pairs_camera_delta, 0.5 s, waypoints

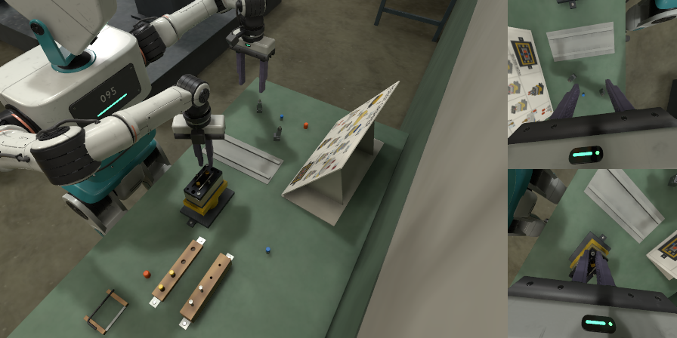R -141 -23 930, -1 60 80, 100 1 0, 17. L -6 -277 1031, -1 60 80, -86 -41 30, 65. Base. Camera 882, 1 -60 -80

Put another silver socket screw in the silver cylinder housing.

R: position x=+3 y=+62 z=-68 rotation rx=+0.2 ry=+9.7 rz=+13.2 grip=+3 | L: position x=+0 y=+1 z=+0 rotation rx=+0.0 ry=+0.4 rz=+0.3 | base forward=-1 left=+0 turn_left=+0.0
